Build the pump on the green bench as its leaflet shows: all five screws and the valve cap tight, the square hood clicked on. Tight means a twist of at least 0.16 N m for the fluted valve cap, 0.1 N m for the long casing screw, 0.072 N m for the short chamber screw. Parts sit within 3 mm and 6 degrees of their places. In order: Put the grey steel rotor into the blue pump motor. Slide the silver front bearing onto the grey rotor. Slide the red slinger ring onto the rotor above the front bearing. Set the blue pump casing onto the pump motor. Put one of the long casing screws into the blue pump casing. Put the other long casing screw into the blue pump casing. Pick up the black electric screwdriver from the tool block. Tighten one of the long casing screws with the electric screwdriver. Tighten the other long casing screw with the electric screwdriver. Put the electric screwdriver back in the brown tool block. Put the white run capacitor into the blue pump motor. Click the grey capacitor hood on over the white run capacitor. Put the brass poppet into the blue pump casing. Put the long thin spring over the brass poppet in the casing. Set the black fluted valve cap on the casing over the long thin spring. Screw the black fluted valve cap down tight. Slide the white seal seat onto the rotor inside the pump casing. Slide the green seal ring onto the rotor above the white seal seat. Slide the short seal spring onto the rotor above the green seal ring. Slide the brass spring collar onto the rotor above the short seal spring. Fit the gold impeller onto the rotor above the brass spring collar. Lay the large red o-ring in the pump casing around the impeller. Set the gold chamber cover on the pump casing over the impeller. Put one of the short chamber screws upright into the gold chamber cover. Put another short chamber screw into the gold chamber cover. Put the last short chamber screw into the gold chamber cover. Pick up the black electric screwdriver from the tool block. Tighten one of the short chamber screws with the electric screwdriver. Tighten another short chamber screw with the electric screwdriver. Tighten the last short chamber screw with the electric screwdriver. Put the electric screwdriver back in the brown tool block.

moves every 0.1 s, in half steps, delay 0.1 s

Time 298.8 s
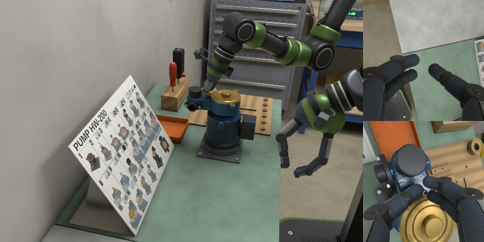C531 R522626516482584552542459581001t500491646i512508646m488511647e612604537 L557610392464591477416480551013t500515645i512486647m488485647e641613445

R502500501
R502502501499500498500
R501504502497500497500
R501504502495500497500
R501506502
R501506502
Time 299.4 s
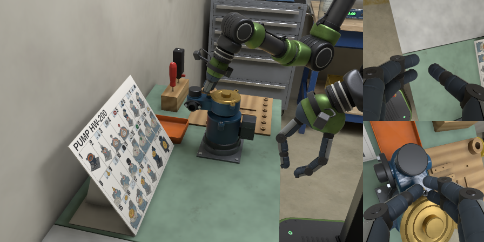C531 R522627515483585550542460582001t500491646i512508646m488511647e612604537 L557610392464591477416480551013t500515645i512486647m488485647e641613445

R503506503
R503506503
hold
hold
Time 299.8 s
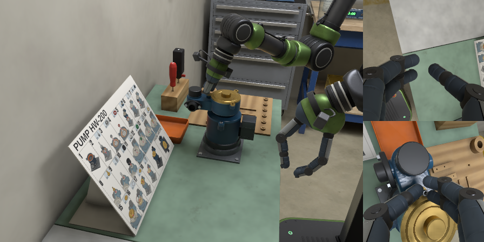C531 R522629516484585550542460582001t500491646i512508646m488511647e612604538 L557610392464591477416480551013t500515645i512486647m488485647e641613445

hold
R501502502
R501504502t500501500
Rm500499500
R502502501t500499500i500501500m500501500
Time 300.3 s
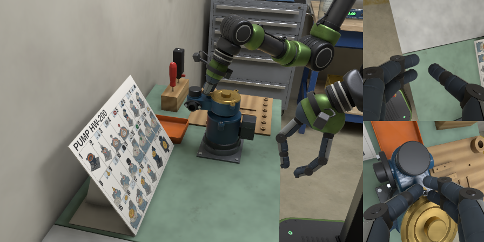C531 R522629516484585550542460582002t500491646i512508646m488511647e612604538 L557610392464591477416480551013t500515645i512486647m488485647e641613445

Rt500498500i500503500m500502500
Rt500496500i500504500m500504500
Rt500495500i500505500m500505500
Ri500502500m500503500
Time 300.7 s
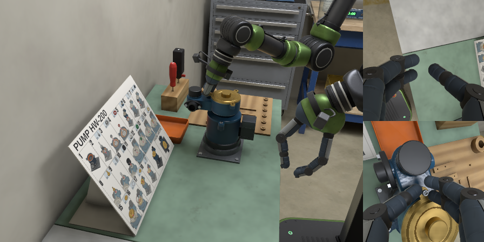C531 R522630515484585550542460582009t500487646i512511646m488515648e612604538 L557610392464591477416480551013t500515645i512486647m488485647e641613445

Ri500502500m500500499
Rm500498499
hold
Ri500501501
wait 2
R503486503t500500499
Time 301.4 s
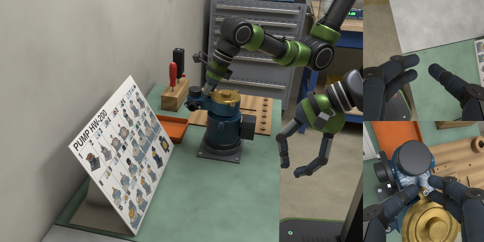C531 R522630515484585550542460582012t500485646i512514647m488515647e612604538 L557610392464591477416480551013t500515645i512486647m488485647e641613445

R503472503
R503454505498502499500
R506444510498506499500m500499500
R510452523496514499500
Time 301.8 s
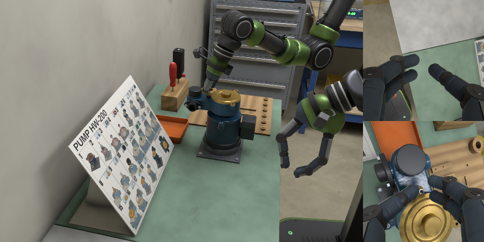C531 R523622516485586549543461581012t500485645i512514647m488514647e610603537 L557610392464591477416480551013t500515645i512486647m488485647e641613445

R519468538494522498500
R525494556492532498500
R530512566490538499500
R533524573490544499500
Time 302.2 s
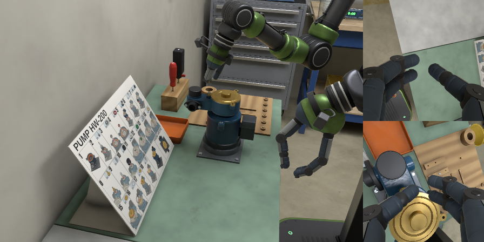C531 R526621524493588547555464575012t500485645i512514647m488514647e611604540 L557610392464591477416480551013t500515645i512486647m488485647e641613445

R535530573490544499500
R535536573489544501500
R535548573489544501500
R535564573489544503500
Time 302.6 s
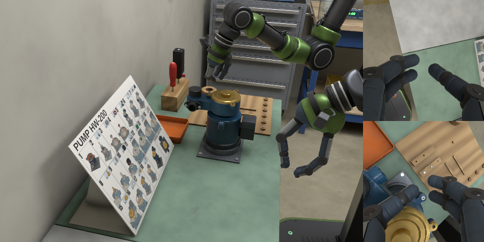C531 R532627536504591542573469561012t500485645i512514647m488514647e617607546 L557610392464591477416480551013t500515645i512486647m488485647e641613445

R533580571489542503500
R534596569491542504500
R532606566491540504500
R529614561493536504500
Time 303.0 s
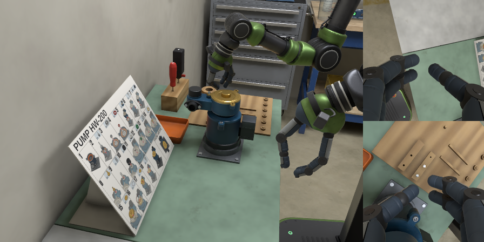C531 R537642547512593534586473543012t500485645i512514647m488514647e627610551 L557610392464591477416480551013t500515645i512486647m488485647e641613445

R527618555492532506500
R523616547495528505500
R521610539495524505500
R515588529497518503500
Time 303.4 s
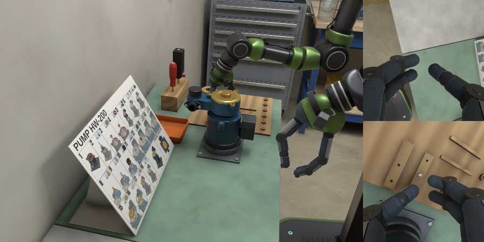C531 R541664556516595527594477526012t500485645i512514647m488514647e634612554 L557610392464591477416480551013t500515645i512486647m488485647e641613445

R511564520497512503500
R507534512
hold
hold
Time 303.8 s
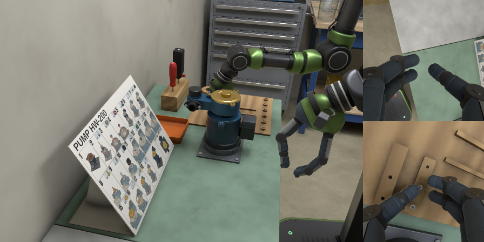C531 R542671558516595525595478523012t500485645i512514647m488514647e636612554 L557610392464591477416480551013t500515645i512486647m488485647e641613445

hold
hold
R500508500
R500518500
R500528500
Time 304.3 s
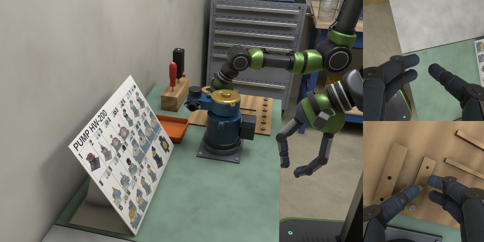C531 R542672558516595526595478523012t500485645i512514647m488514647e636612554 L557610392464591477416480551013t500515645i512486647m488485647e641613445

R502532501
R502526501
R502518501
hold
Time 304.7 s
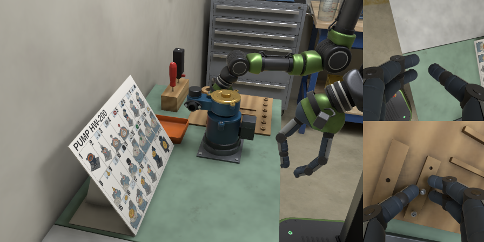C531 R542677558516595526595478523012t500485645i512514647m488514647e636612554 L557610392464591477416480551013t500515645i512486647m488485647e641613445

hold
hold
R502500501
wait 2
Rt500504501i500494500m500495500
hold
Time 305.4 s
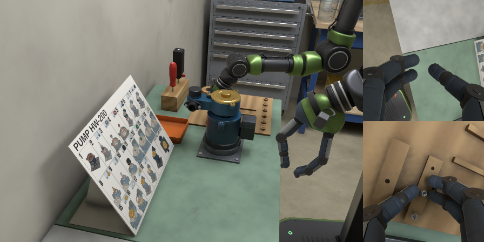C531 R542677558516595526595478523010t500486645i512513647m488513647e636612554 L557610392464591477416480551013t500515645i512486647m488485647e641613445

Rt500505500i500494500m500495500
R504500501t500506500i500494500m500499500
Rt500506499m500500499
Rt500502499i500499499m500497499
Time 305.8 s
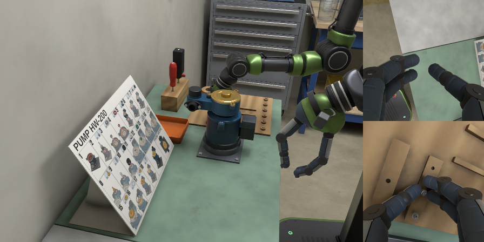C531 R542677558516595526595478523002t500489647i512506647m488511647e636612554 L557610392464591477416480551013t500515645i512486647m488485647e641613445

Ri500501499
hold
hold
hold
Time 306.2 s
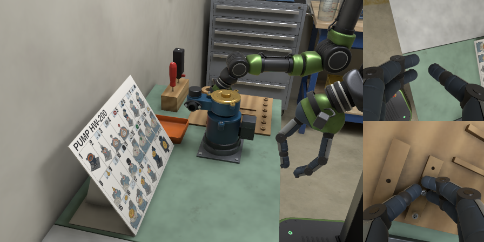C531 R542677558516595526595478523003t500488646i512506646m488510647e636612554 L557610392464591477416480551013t500515645i512486647m488485647e641613445

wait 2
R504500501
hold
R504498501
hold
R504496501
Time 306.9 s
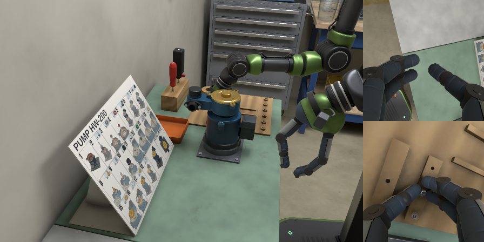C531 R542677558516595526595478523003t500488646i512507646m488509647e636612554 L557610392465591477416480551013t500515645i512486647m488485647e641613445

hold
R504494501
R502492501
R502492501
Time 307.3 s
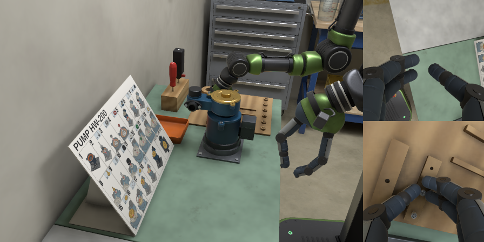C531 R542676558516595526595478523003t500487647i512507646m488509647e636612554 L557610392464591477416480551013t500515645i512486647m488485647e641613445

hold
hold
hold
hold
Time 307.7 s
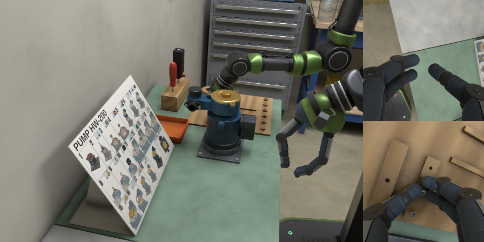C531 R542676558516595526595478523002t500489646i512507646m488509647e636612554 L557610392464591477416480551013t500515645i512486647m488485647e641613445

R500492500
R501482498
R501460496
R503436490500498500500
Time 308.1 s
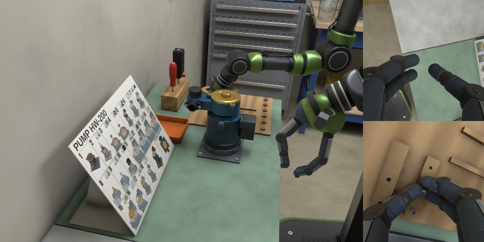C531 R542672558516595526595478523002t500489646i512507646m488509647e636612554 L557610392464591477416480551013t500515645i512486647m488485647e641613445

R503406482500494500500
R501386471500492500500
R500374459500488500500
R499372448500486500500
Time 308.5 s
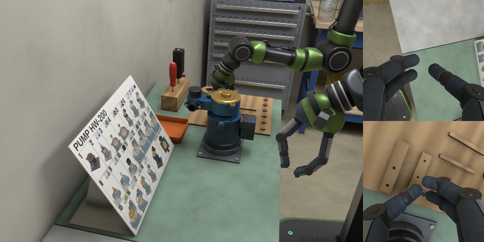C531 R542653552514595526594479528002t500489646i512507646m488509647e636612554 L557610392464591477416480551013t500515645i512486647m488485647e641613445

R500374436501484498500
R498378427501482498500
R499386417501480498500
R499394409500478500500
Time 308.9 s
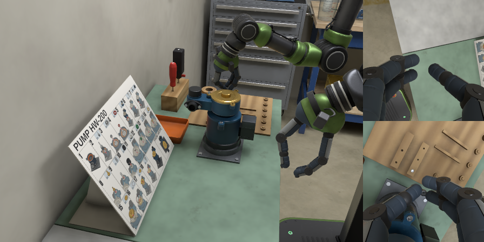C531 R542635542512595528591478537002t500489646i512507646m488509647e629611551 L557610392464591477416480551013t500515645i512486647m488485647e641613445

R500410397500474500500
R499426386500470500500
R498444373499468498500
R497458369499466498500
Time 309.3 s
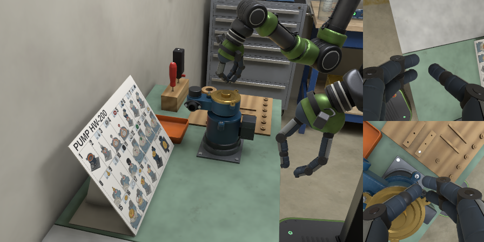C531 R541621520506595530582478553002t500489646i512507646m488509647e621608544 L557610392464591477416480551013t500515645i512486647m488485647e641613445

R498474373498468499500
R499490386500470500500
R501514418500478500500
R501534449498486499500
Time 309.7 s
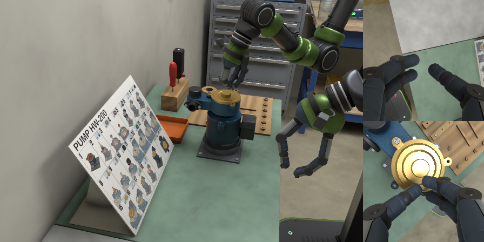C531 R540619503502595531573477565002t500489646i512507646m488509647e616605536 L557610392465591477416480551013t500515645i512486647m488485647e641613445

R502542476
R502536492
R502522501
hold
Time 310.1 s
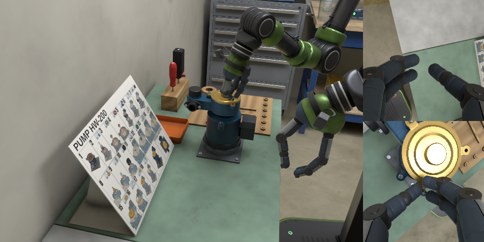C531 R540625500501595530571478567002t500489646i512507646m488509647e618606536 L557610392464591477416480551013t500515645i512486647m488485647e641613445

hold
hold
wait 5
R503500503499500502500
R503500503501500504500
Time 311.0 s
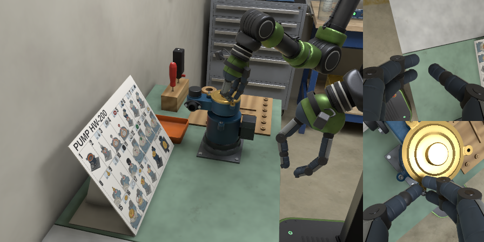C531 R540626500501595530571478567002t500489646i512507646m488509647e618606536 L557610392464591477416480551013t500515645i512486647m488485647e641613445

R505502503500500506500
R505504503500500506500
R505506503498500506500
R504508501
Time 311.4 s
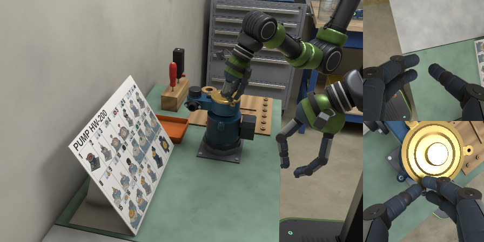C531 R540627500498595530572480567002t500489646i512507646m488509647e620607537 L557610392464591477416480551013t500515645i512486647m488485647e641613445

R502508501
hold
R501504502
hold
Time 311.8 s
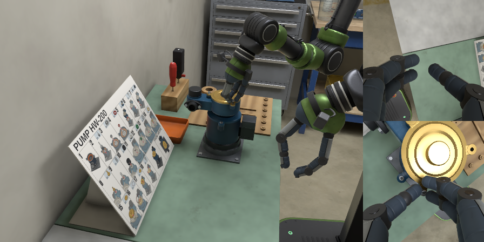C531 R540628500497595530572481567002t500489646i512507646m488509647e621607537 L557610392464591477416480551013t500515645i512486647m488485647e641613445

hold
hold
hold
R502502501
Rt500501500m500499500
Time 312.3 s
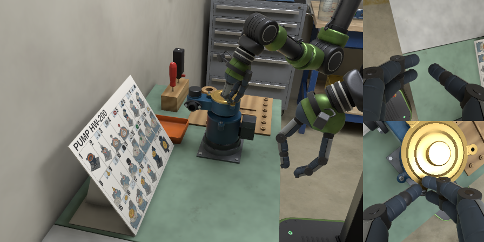C531 R540628500497595530572481567002t500489646i512507646m488509647e621607537 L557610392464591477416480551013t500515645i512486647m488485647e641613445

Rt500499500i500501500m500501500
R503500503t500497500i500503500m500502500
Rt500496500i500504500m500504500
Rt500496500i500505500m500505500
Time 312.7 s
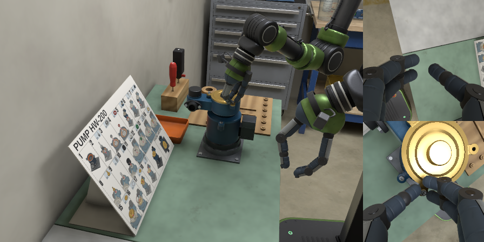C531 R540629500497595530572481567008t500486646i512510646m488512647e621607538 L557610392464591477416480551013t500515645i512486647m488485647e641613445

Ri500505501m500503500
Ri500503500
Ri500502500
Rt500500499
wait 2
Rm500500499
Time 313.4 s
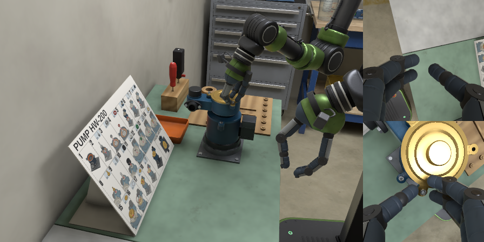C531 R540629500497595530572481567012t500484645i512514646m488514646e621607538 L557610392464591477416480551013t500515645i512486647m488485647e641613445

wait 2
R502486501
R501470502
R501446504
R501430511500502500500t500499500
R502438532500508500500t500501500
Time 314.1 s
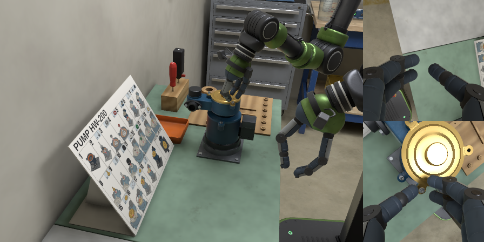C531 R540621500497595530572481567013t500484645i512514646m488514646e619606536 L557610392464591477416480551013t500515645i512486647m488485647e641613445

R502460556501516498500m500499500
R501492591501524498500t500501500m500499500
R503518616501532496500i500499500
R503536633501536496500
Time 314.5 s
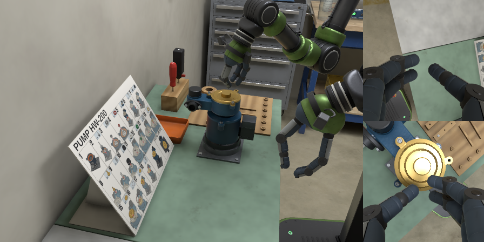C531 R540618513502595530579480558011t500485645i512514646m488514646e619607540 L557610392464591477416480551013t500515645i512486647m488485647e641613445

R502546635501536498500
R500558626501534498500
R502574612501530498500i500501500
R501594591501524498500
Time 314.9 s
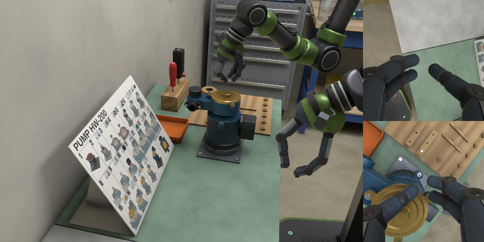C531 R540626532509595529588479542011t500485645i512513646m488513646e624610548 L557610392464591477416480551013t500515645i512486647m488485647e641613445

R502614571501518498500
R502626554500514500500
R503634544500512500500
R503634536499510502500
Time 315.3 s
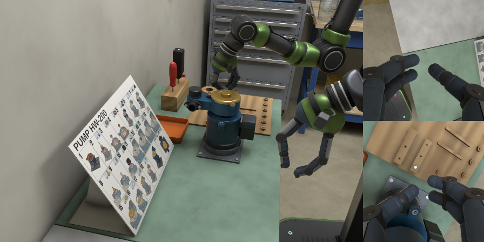C531 R540648545514595527592478531011t500485645i512514646m488513646e631611552 L557610392464591477416480551013t500515645i512486647m488485647e641613445

R503630530
R503610521501504502500
R503584513
R502550507500502500500
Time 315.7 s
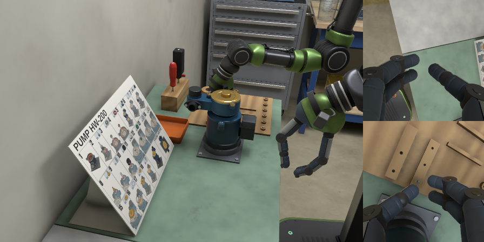C531 R540666549515595527593478528011t500485645i512514646m488513646e634612553 L557610392464591477416480551013t500515645i512486647m488485647e641613445

hold
hold
R502500501499500502500
hold
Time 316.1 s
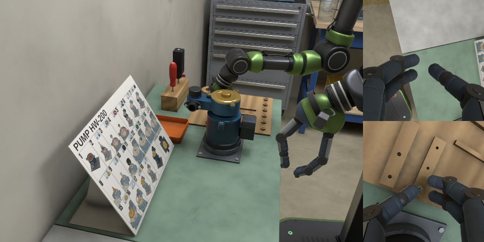C531 R540671550515595527593478528011t500485645i512514646m488513646e634612553 L557610392464591477416480551013t500515645i512486647m488485647e641613445

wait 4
R500498500
hold
hold
hold
R502508501
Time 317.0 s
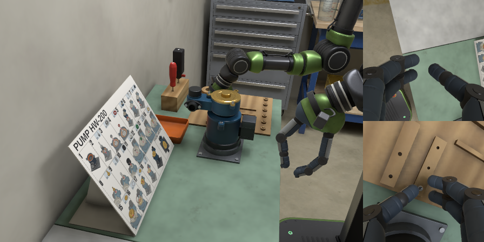C531 R540671549514595527594478528011t500485645i512514646m488513646e634612553 L557610392464591477416480551013t500515645i512486647m488485647e641613445

R502518501
R502528501
R502532501
R502528501
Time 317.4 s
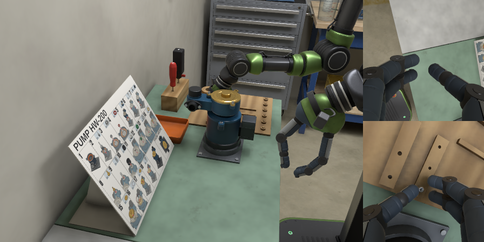C531 R540674549515595527594478528011t500485645i512514646m488513646e634612553 L557610392464591477416480551013t500515645i512486647m488485647e641613445

R502518501
R500508500
hold
hold
